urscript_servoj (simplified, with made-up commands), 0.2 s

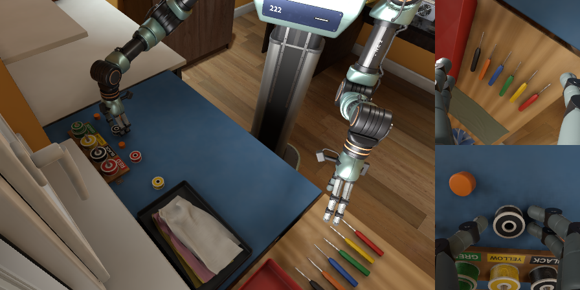R joints 2 42 79 42 -80 -79, 438 -519 20, 8 -2 -100, 31 95 0, 48, tips 0 -33 146, 12 32 146, -12 32 146. L joints 10 0 113 0 -99 0, 534 235 165, 40 0 -92, -92 0 -40, 126, tips 0 75 145, 12 -74 147, -12 -74 147. Torso joints 734. Base. Camera 1006 56 837, -61 -19 -77, -36 93 5
right: servoj([0.0420, 0.7378, 1.3859, 0.7263, -1.3908, -1.3804])
right: rq_move(158)
right: set_thumb([0.000, -0.033, 0.146])
right: set_index([0.012, 0.032, 0.146])
right: set_middle([-0.012, 0.032, 0.146])
left: servoj([0.1791, -0.0062, 1.9695, -0.0040, -1.7315, -0.0020])
left: rq_move(0)
left: set_thumb([0.000, 0.075, 0.145])
left: set_index([0.012, -0.074, 0.147])
left: set_middle([-0.012, -0.074, 0.147])
set_torso([0.734])
set_base([0.000, 0.000, 0.0000])

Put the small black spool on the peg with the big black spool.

right: servoj([0.0454, 0.7335, 1.3801, 0.7213, -1.3883, -1.3839])
right: set_thumb([0.000, -0.034, 0.146])
left: set_index([0.012, -0.073, 0.146])
set_base([0.000, 0.000, -0.0001])
